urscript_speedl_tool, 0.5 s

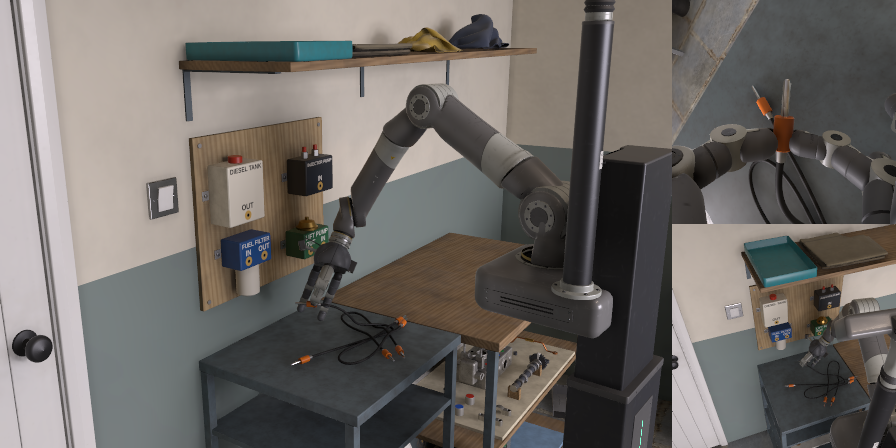R -68 684 1722, -39 79 -47, -7 48 87, 8, tips 0 -17 156, 30 94 176, 0 14 160, -30 95 177. Camera 1600, 0 26 97, 100 1 0

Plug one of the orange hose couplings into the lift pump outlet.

speedl(in_tool([-0.012, 0.057, -0.164, 0.21, 0.38, 0.67]), a=5)
rq_move(255)
set_thumb([0.000, 0.010, -0.004])
set_index([0.000, 0.000, 0.000])
set_middle([0.000, -0.010, -0.008])
set_ring([0.000, 0.000, 0.000])
